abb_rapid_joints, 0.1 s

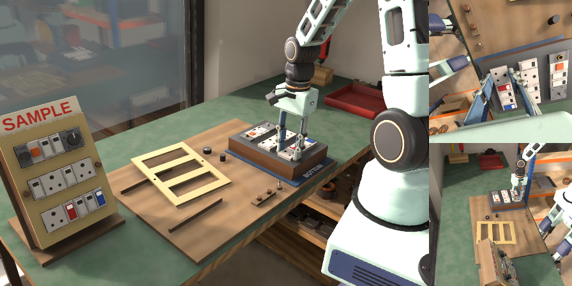R joints 39 19 4 128 -2 33 -113, 331 -215 85, 0 0 -100, 98 -18 0, 43. Torso joints 385. Base. Camera -5 668 611, 48 -73 -49, -83 -56 2
MoveAbsJ [39.1,18.9,4.0,127.8,-2.3,33.2,-112.8], vmax, fine, tool0;
g_MoveTo 42.7;
Set_torso [384.6];
Set_base [0.0,0.0,0.0];

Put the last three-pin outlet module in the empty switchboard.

MoveAbsJ [39.1,18.8,4.0,127.8,-2.3,33.4,-112.8], vmax, fine, tool0;
g_MoveTo 53.9;
Set_base [-0.1,-0.1,0.0];
